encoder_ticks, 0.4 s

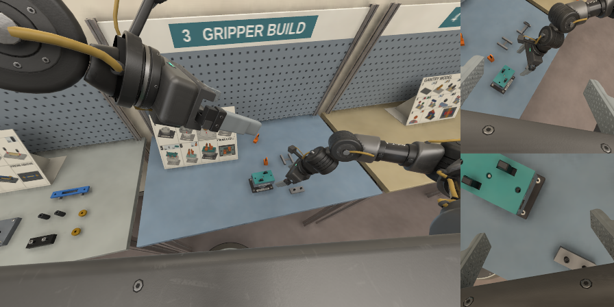R joints 65 57 -92 119 -53 -26 -86, 444 -275 985, 25 26 -93, 72 -69 0, 110. L joints 138 29 -87 144 -42 -5 -13, 335 -17 1449, 32 -74 -59, -88 -47 12, 110. Torso joints 924. Base. Camera 124 -5 1611, 59 -4 -80, -6 -100 0
2786,2695,1004,3400,1444,1756,1066,110,3616,2378,1063,3684,1574,1995,1899,110,924,0,0,2048

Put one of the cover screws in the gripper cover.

2819,2685,973,3318,1347,1844,898,110,3616,2377,1063,3684,1574,1995,1899,110,924,0,0,2048
